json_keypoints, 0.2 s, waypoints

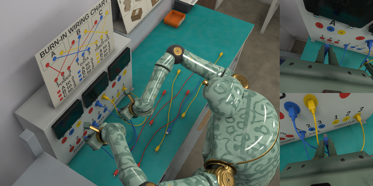R 619 -46 134, 64 -22 -74, -31 -95 1, 14. L 674 192 223, 66 -11 -75, -16 -99 0, 14. Base. Camera 259 741 1369, 20 -59 -78, -95 -32 0
{"right": {"points": [542.1, -20.1, 222.6, 623.9, -30.2, 133.7, 613.4, -62.3, 134.2]}, "left": {"points": [595.6, 205.2, 312.9, 671.6, 175.8, 223.1, 677.1, 209.1, 223.3]}, "base": [0.0, 0.0, 0.000]}

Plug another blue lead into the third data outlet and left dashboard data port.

{"right": {"points": [565.6, -24.1, 192.7, 646.0, -35.2, 103.7, 640.9, -54.5, 103.8]}, "left": {"points": [621.8, 205.7, 306.3, 697.7, 178.4, 216.9, 702.1, 197.9, 216.9]}}
